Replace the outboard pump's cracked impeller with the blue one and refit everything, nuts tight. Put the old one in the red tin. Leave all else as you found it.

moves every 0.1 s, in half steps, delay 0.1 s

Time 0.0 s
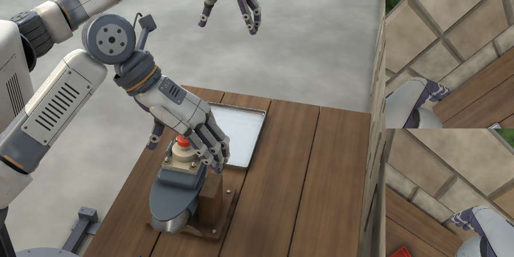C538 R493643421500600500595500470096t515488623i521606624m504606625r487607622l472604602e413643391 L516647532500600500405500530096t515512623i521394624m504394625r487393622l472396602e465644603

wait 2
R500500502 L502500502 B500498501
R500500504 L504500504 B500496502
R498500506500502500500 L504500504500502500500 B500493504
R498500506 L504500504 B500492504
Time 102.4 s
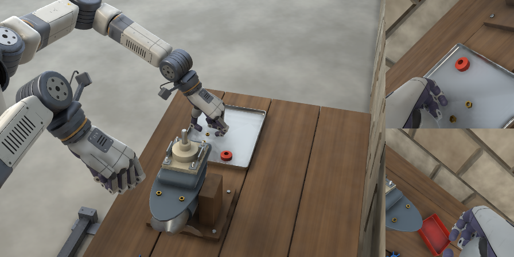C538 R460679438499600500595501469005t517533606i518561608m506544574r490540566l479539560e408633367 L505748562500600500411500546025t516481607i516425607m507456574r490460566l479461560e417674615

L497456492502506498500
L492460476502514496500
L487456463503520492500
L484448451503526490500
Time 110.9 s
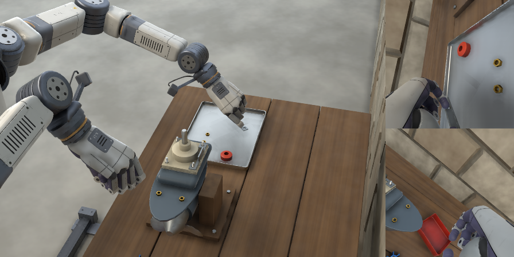C538 R460679438499600500595501469005t517533606i518561608m506544574r490540566l479539560e408633367 L525745569542588522454500589019t517477607i518431608m507455563r490457556l478458551e424678611

L500514500
L500508500
L500504500
hold
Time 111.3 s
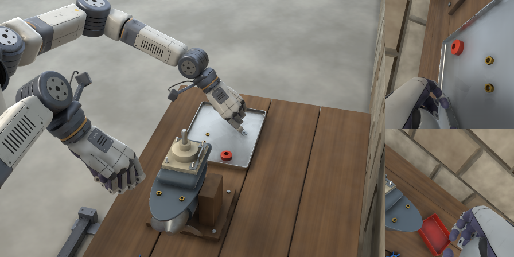C538 R460679438499600500595501469005t517533606i518561608m506544574r490540566l479539560e408633367 L525748569543588522454500589019t517477607i518431608m507455563r490457556l478458551e424679611

hold
hold
Lt499496498i500505498
Lt499500500i500501500
Lt500502500i500498500
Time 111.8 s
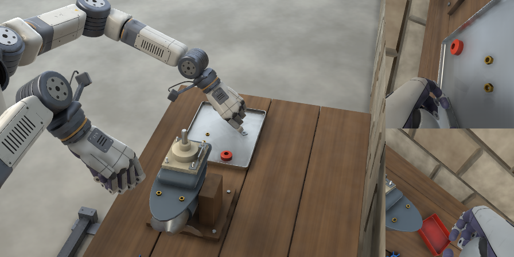C538 R460679438499600500595501469005t517533606i518561608m506544574r490540566l479539560e408633367 L525748569543588522454500589019t517477607i517431608m507455563r490457556l478458551e424679611

Lt500505501i500496500
Lt500505500i500495500
Lt499502500i499496500m500501505r500500503l500501504
Lt499500499m500502507r500501504l500501503
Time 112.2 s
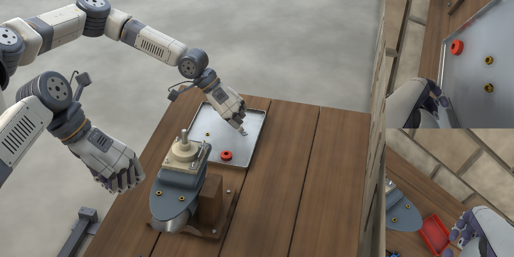C538 R460679438499600500595501469005t517533606i518561608m506544574r490540566l479539560e408633367 L525748569543588522455500589026t517482607i517427608m507455563r490457556l478458551e424679611

Lm500502508r500502507l501502506
Lm500500506r500501504l501501503
Lm500499504r500499504
L500496500m500499503r500500502l500500502
